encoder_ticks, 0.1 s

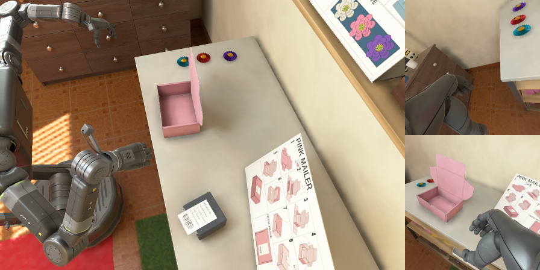R joints 61 55 -7 112 82 -99 40, 469 -272 1027, -4 42 -91, 99 11 1, 41, tips 15 19 124, 21 75 125, 4 75 125, -13 75 122, -27 77 109. L joints 26 88 -5 122 61 -83 64, 436 456 909, 1 0 -100, -85 -52 -1, 80, tips 15 1 124, 21 -95 125, 4 -95 125, -13 -95 122, -28 -96 107. Torso joints 184. Base. Camera 553 -771 1878, 15 50 -85, 96 -28 1
2742,2668,1964,3326,2981,925,2500,41,15,19,124,21,75,125,4,75,125,-13,75,122,-27,77,109,2339,3055,1987,3440,2742,1101,2771,80,15,1,124,21,-95,125,4,-95,125,-13,-95,122,-28,-96,107,184,0,0,2048

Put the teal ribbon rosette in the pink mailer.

2742,2668,1964,3325,2981,925,2499,41,15,19,124,21,75,125,4,74,126,-13,75,122,-27,77,109,2340,3052,1987,3439,2741,1099,2769,80,15,1,124,21,-94,125,4,-95,125,-12,-95,122,-28,-96,106,184,17,33,1993
